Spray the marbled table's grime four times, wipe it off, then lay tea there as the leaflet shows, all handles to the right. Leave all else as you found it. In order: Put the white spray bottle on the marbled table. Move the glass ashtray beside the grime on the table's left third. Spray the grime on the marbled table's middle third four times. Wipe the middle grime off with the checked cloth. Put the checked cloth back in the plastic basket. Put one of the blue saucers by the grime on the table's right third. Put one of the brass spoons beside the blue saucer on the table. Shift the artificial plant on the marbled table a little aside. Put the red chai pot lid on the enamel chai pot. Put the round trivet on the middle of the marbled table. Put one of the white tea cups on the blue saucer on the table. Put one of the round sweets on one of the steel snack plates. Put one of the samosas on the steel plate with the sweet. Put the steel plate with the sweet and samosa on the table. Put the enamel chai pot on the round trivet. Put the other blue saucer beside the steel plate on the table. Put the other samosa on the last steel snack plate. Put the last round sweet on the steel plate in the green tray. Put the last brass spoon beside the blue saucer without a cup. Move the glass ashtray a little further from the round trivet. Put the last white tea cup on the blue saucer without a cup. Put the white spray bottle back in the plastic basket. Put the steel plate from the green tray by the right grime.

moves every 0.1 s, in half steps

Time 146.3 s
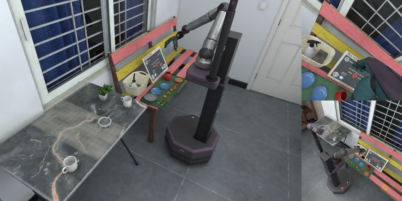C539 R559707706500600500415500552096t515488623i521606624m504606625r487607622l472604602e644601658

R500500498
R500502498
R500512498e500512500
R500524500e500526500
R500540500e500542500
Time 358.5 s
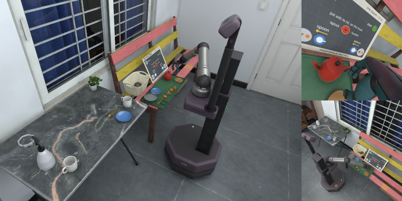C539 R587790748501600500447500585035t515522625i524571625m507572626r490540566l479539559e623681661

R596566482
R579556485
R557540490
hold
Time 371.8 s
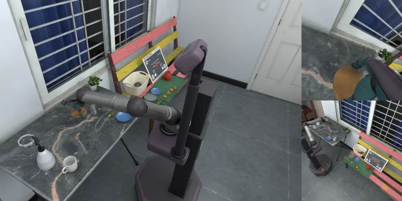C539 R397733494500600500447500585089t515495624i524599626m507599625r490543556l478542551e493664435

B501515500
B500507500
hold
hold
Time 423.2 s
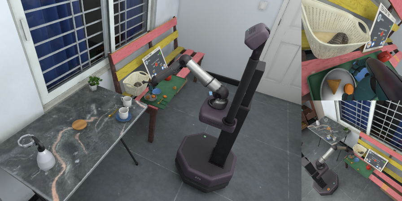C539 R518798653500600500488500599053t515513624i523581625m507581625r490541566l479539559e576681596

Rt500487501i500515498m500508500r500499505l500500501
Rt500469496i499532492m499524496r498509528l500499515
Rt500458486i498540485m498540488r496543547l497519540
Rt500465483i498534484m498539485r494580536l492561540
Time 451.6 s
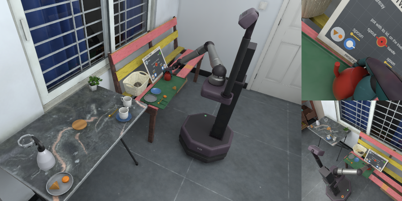C539 R567810749500600500412500547078t515500625i521592625m504593625r488588622l473589609e651698712

R500478498i499492501m500495500
R495460487r500498500
R485440466e482436480
R471426436t499515501
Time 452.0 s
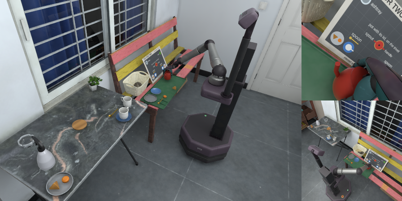C539 R565804747500600500412500547077t516500625i521592626m504593625r488588622l473589609e651694711

R458422409
R450424393
R448426384
R448426384
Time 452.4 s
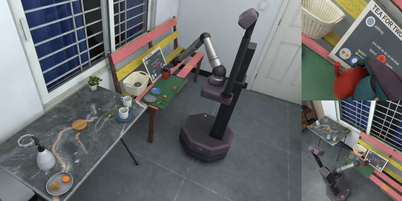C539 R559794733500600500411500546077t515500625i521592626m504593625r487588622l473589609e633673698

R448424382
R448424382
R446426382
R446428382
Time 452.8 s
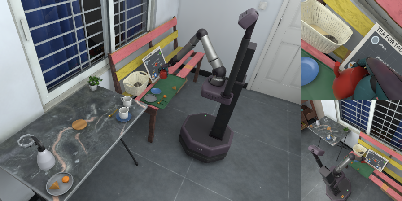C539 R549782712500600500412500547077t515500625i521592626m504593625r487588622l473589609e619659678

R446428380
R446428380
R446428380
R446428380
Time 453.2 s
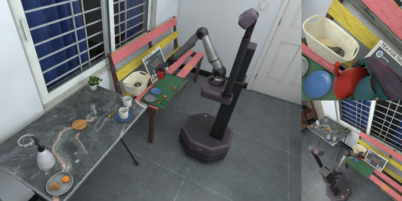C539 R540771694500600500412500547077t515500625i521592626m504593625r487588622l473589609e614650660

R446428382
R446428382
R448428382e512472435
R446428380
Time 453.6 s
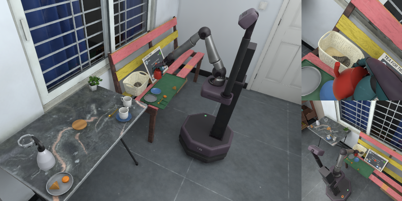C539 R532761677500600500412500547077t515500625i521592626m504593625r487588622l473589609e615644646

R448428382500498500500
R446428382
R446428382
R446428380t498515500m501495500
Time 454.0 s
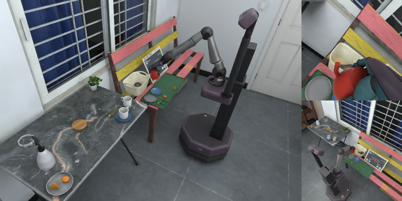C539 R522749656500600501411500546077t515500625i521592626m504593625r487588622l473589609e616641638

R448426382
R448428382
R448426382
R448428382
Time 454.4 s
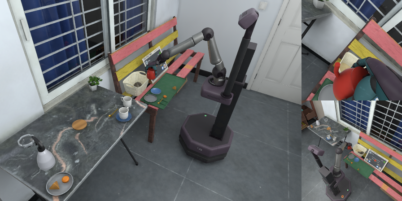C539 R514738638500600501411500546077t514500624i521592626m504593625r487588622l473589609e616641632

R448428382
R448428382t501515501
R448428382
R454432394
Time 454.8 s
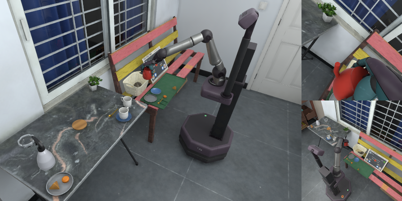C539 R506729622500600501411500546078t514500625i521592626m504593625r487588622l473589609e613643626

R460442409
R473458435
R486474462
hold
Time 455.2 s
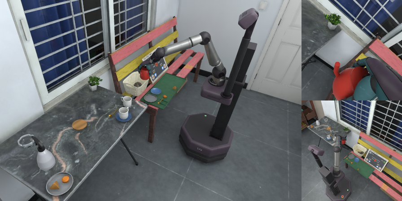C539 R500722609500600501411500546077t515500625i521592626m504593625r487588622l473589609e609645622

hold
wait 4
R503496503
R505496503
hold
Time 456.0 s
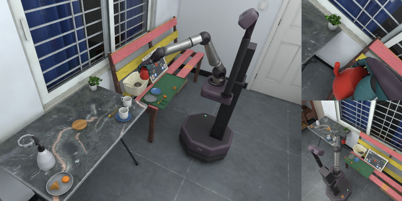C539 R500721609500600501411500546077t515500625i521592626m504593625r487588622l473589609e609645622

R503496503
hold
hold
B500502500
B501506500
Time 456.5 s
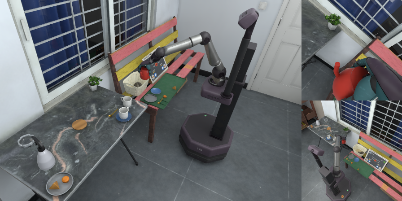C539 R500721609500600500411500546077t515500625i521592626m504593625r487588622l473589609e609645622

B503513500
B506520500
B507527500
B509533500
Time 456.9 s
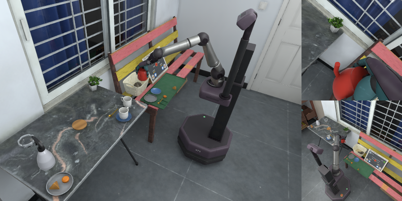C539 R495721603500600500411500546077t515500625i521592626m504593625r487588622l473589609e603645615

B510539500
B511545500
B512550500
B514555499
